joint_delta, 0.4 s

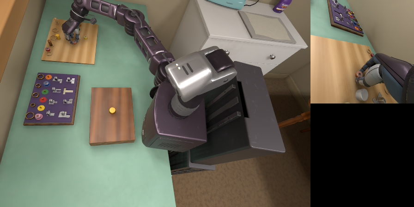R joints 88 63 -95 49 129 -70 -73, 533 -433 821, 0 0 -100, 64 77 0, 5, tips 12 27 105, 13 53 106, 6 37 62, -9 34 55, -18 33 50. Torso joints 524. Base. Camera 195 201 1490, -16 -47 -87, -97 -9 23

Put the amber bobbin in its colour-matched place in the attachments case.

R525508505535484492534495t500504499i501496498m500500497r500500497l500501497 B500500500
